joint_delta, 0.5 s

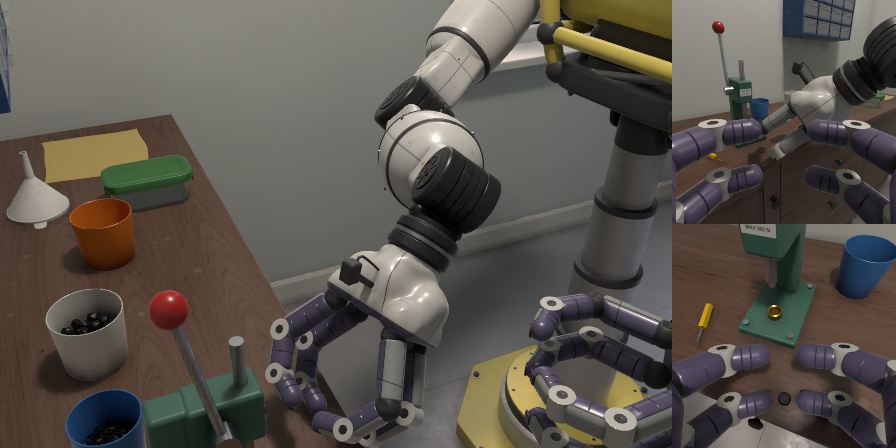R joints 61 -16 -61 62 11 -73 140, 918 279 835, 71 19 -68, 25 -97 0, 28, tips 29 -27 211, 29 27 211, -29 27 211, -29 -27 211. L joints 37 84 -60 116 -138 -16 -58, 726 421 949, 74 -67 -7, -67 -74 0, 50, tips 29 38 212, 29 -38 212, -29 -38 212, -29 37 212. Torso joints 566. Camera 1163 770 1468, -42 -74 -53, -87 49 0

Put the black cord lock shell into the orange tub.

R495501499498496506501499t500500500i500500500m500500501r500500500 L500500500500500500500499t500500501i500500500m500500500r500500500
